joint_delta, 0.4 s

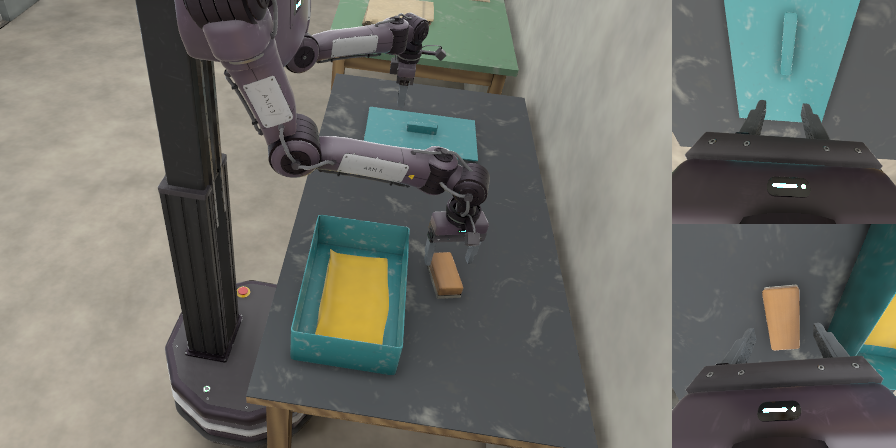R joints 14 -8 -15 64 24 -79 67, 501 -101 73, 0 0 -100, -96 -28 0, 84. L joints -2 -2 39 93 13 -90 -51, 342 471 119, 0 0 -100, 3 -100 0, 50. Torso joints 946. Base. Camera 335 -993 964, -7 72 -69, 98 16 7

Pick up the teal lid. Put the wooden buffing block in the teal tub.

R513501514438425548569500 L591541472310501597528500 B500500500
